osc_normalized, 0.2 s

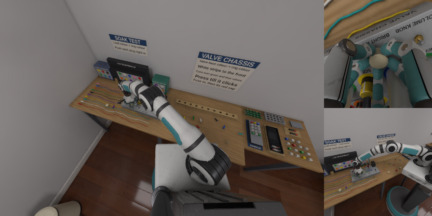R 606 459 73, 1 0 -100, 98 -18 1, 27, tips 0 -20 146, 19 -6 146, 12 18 146, -13 18 146, -19 -6 147. Base. Camera 13 189 912, 55 -1 -84, -2 -100 0

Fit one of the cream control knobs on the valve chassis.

[0.001, -0.001, -0.003, 0.000, 0.000, 0.000, 0.62, 0.000, -0.016, -0.003, 0.019, -0.006, -0.002, 0.010, 0.017, -0.002, -0.015, 0.019, -0.004, -0.021, -0.007, -0.002, 0.000, 0.000, 0.000]
